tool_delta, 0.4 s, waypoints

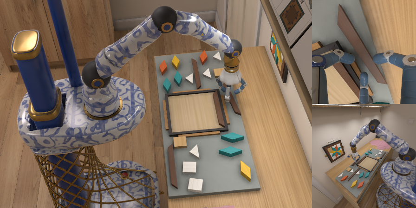R 221 1386 1404, 0 100 0, 67 0 -74, 40, tips 0 -28 133, 24 14 133, -24 14 133. Base. Camera 2230, -5 71 70, 100 7 0

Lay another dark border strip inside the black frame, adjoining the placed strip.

R499500505500500500499t500500500i500500500m500500500 B500500500
